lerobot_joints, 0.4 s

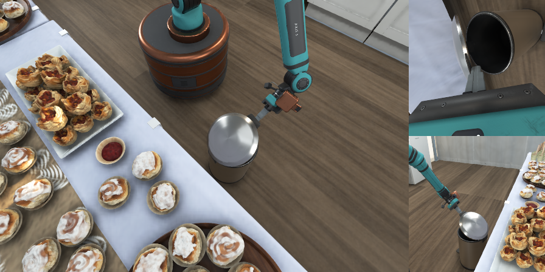R joints 6 40 107 -62 59 51, 783 -242 478, -14 -75 -65, 12 64 -76, 0. Camera 961 -703 1228, -34 29 -90, 70 72 -3
{"j1.pos": 5.7, "j2.pos": 40.4, "j3.pos": 106.7, "j4.pos": -61.8, "j5.pos": 59.4, "j6.pos": 51.5, "grip.pos": 0}

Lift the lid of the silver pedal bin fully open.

{"j1.pos": 11.7, "j2.pos": 33.8, "j3.pos": 107.1, "j4.pos": -62.6, "j5.pos": 59.4, "j6.pos": 43.3, "grip.pos": 0}
